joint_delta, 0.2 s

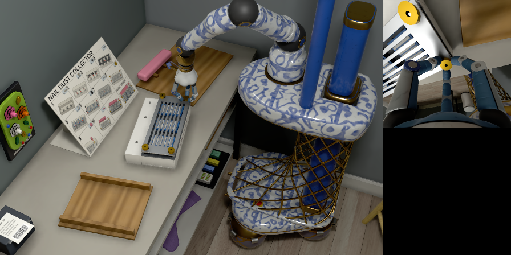R joints -69 46 -50 121 57 41 118, 406 181 96, 1 -1 -100, -75 -66 0, 22, tips 0 -21 146, 16 8 146, -17 8 147. Torso joints 581. Base. Camera -219 1583 1462, 28 -65 -71, -92 -39 -1

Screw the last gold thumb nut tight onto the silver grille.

R473520464502531523641502t500499499i501501500m500501500 B500500500
